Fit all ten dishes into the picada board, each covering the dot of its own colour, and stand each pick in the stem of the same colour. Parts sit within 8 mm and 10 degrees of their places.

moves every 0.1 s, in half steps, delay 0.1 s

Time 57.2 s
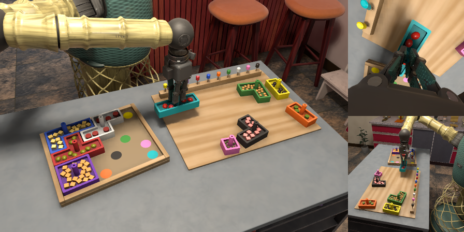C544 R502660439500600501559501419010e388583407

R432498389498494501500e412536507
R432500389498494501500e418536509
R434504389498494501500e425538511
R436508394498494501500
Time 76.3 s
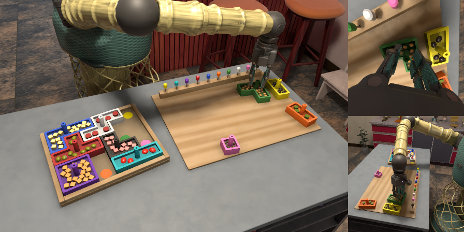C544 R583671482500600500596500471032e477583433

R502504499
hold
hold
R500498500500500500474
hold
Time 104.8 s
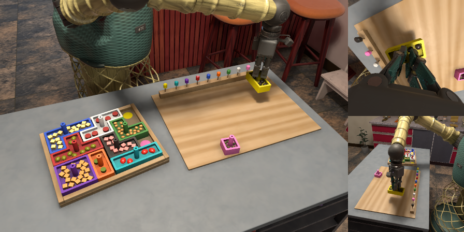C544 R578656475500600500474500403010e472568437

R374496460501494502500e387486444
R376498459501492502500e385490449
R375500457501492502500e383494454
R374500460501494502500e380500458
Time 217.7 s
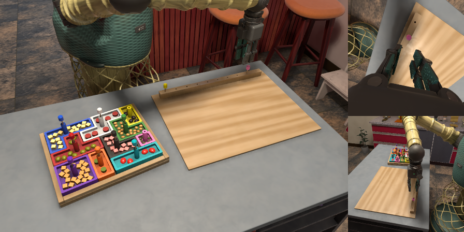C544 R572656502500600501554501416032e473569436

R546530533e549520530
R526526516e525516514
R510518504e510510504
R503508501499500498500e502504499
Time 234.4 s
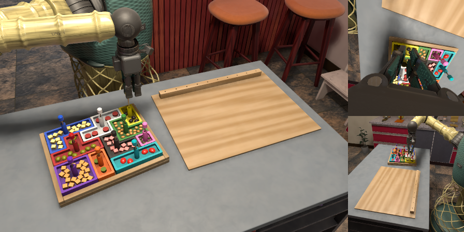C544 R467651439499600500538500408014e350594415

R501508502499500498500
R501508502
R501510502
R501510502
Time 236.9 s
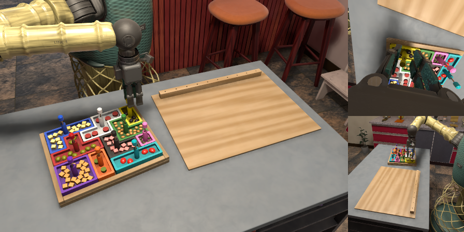C544 R467659439500600500538500408032e350597414

R501452502
R499438503e501488504
R498434505
R493440509
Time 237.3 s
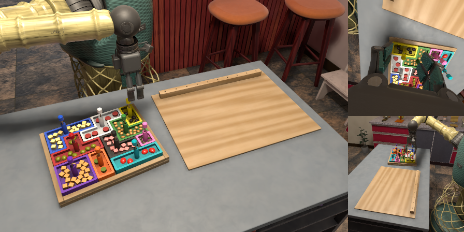C544 R467648439500600500538500408070e349594415

R490448517
R484452526
R480458532503500501500
R476462538
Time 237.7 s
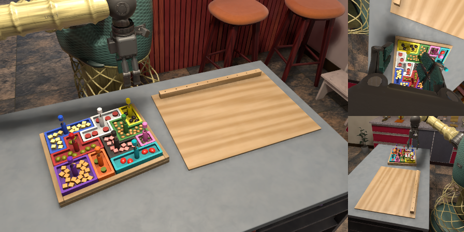C544 R464637443500600500538500408070e348591416

R470470544501500502500
R467474552
R464480555
R463486553
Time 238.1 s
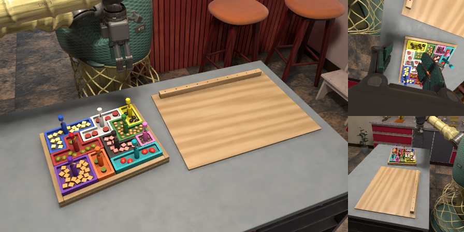C544 R457631453500600500538500408070e344590419

R471492542
R481494529
R491496516e499508498
R497498508e501506497
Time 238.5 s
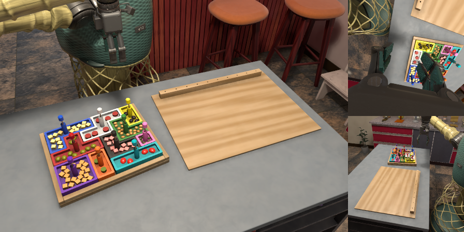C544 R452629461500600500538500408070e341590420

hold
R501500502
hold
hold
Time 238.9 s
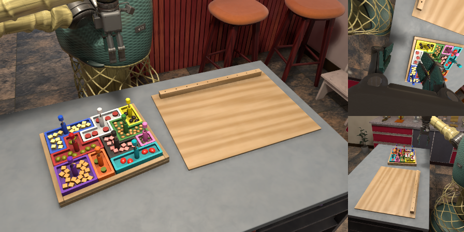C544 R451629461499600500538501408070e341591420

hold
hold
hold
hold
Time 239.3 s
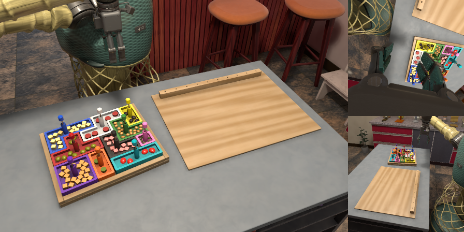C544 R451629461499600501538501408070e341591420

done
